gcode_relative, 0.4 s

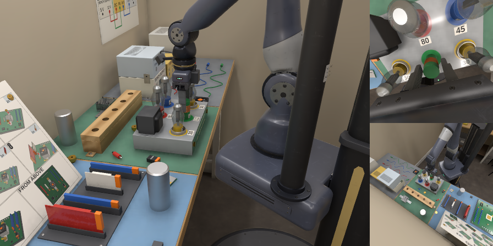R 349 95 101, 0 0 -100, 54 -84 0, 45. Base. Camera -297 705 517, 64 -60 -48, -69 -72 -2

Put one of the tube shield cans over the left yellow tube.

G91 G1 X0.3 Y0.0 Z12.0
